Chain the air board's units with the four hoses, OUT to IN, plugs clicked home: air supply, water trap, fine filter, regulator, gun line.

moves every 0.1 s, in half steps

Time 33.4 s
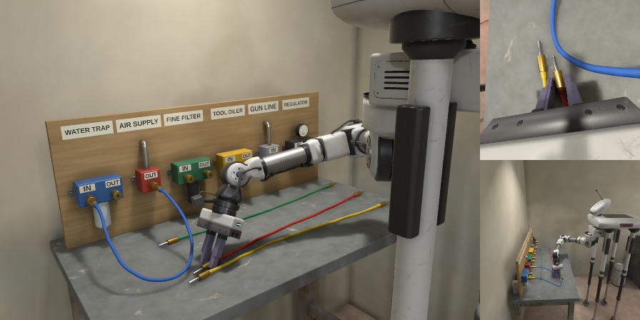C514 R475618466467587463426500567021e580553511

R502500501500500500479
hold
R500500500
hold
hold
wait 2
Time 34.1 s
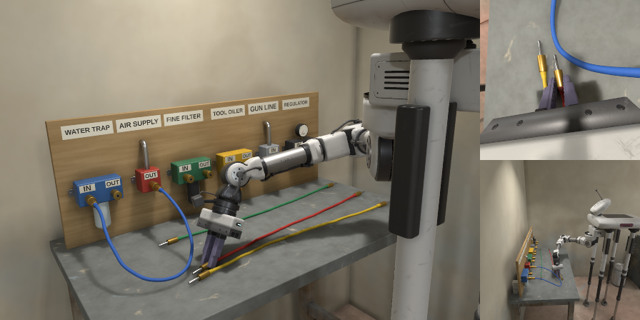C514 R475618466467587463426500567014e580553511

hold
R523488516
R546474532
R559466545
R559464542e576490486
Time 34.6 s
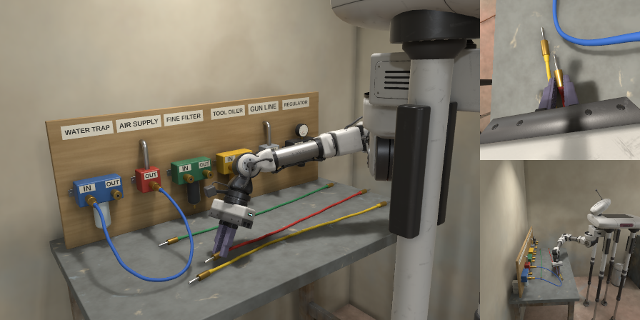C514 R484613472467587463426500567014e589551510

R557454541500504500500e572484482
R554442538500510500500e573470481
R544424531500518500500
R532408520498526499500
R517394507498532499500
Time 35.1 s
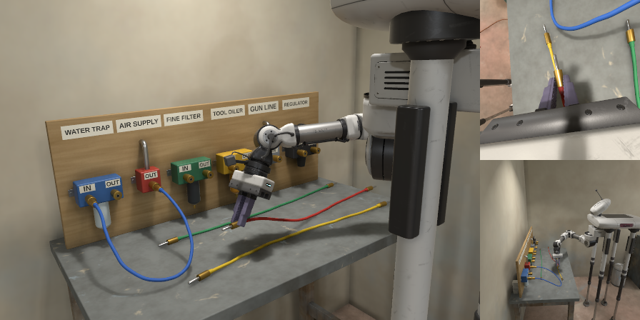C514 R495595480462587468436500577014e606542505

R507390500500536500500
R495396497500538500500
R482406497500540500500
R461426499500540500500
R443448501500540500500
